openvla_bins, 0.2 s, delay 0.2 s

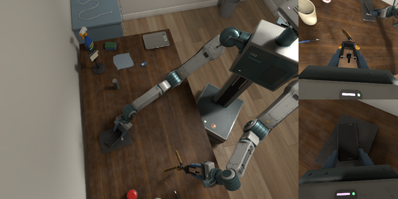R -212 230 1238, -42 75 51, -75 -60 27, 59. L 238 378 953, -57 11 81, -10 -99 7, 42. Camera 1264, -1 -41 -91

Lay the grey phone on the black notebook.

128 130 131 127 127 129 113 128 128 128 128 128 128 75
